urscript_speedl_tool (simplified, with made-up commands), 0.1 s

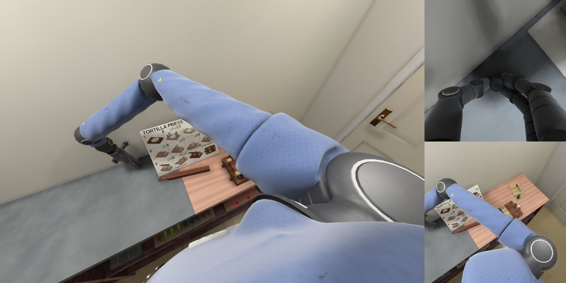R -523 802 503, 7 98 19, 95 -1 -33, 20, tips 0 -21 177, 15 21 178, -15 21 178. Base. Head -30 49. Camera 1708, 0 75 66, 100 0 0

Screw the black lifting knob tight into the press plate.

speedl(in_tool([0.004, 0.016, -0.099, 0.00, 0.00, 0.00]), a=5)
rq_move(246)
set_thumb([0.000, 0.000, 0.000])
set_index([0.000, 0.000, 0.000])
set_middle([0.000, 0.000, 0.000])
set_base([0.000, 0.000, 0.00])
set_head([0.00, 0.00])
